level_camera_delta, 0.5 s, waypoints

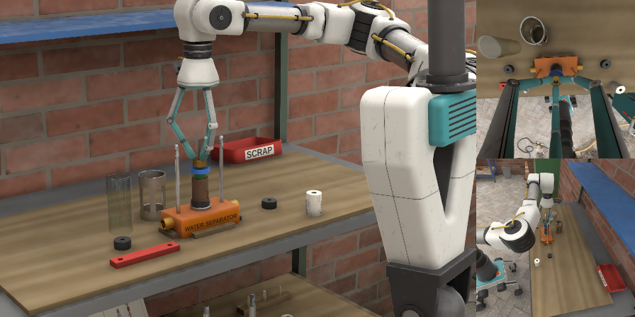R -84 463 1590, -1 100 -1, 100 1 7, 14, tips 0 -13 199, 12 8 200, -11 6 200. Base. Camera 637, 0 29 96, 100 1 0

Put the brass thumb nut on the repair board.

R500496500500493500525t500488500i511505499m488507500 B500500500
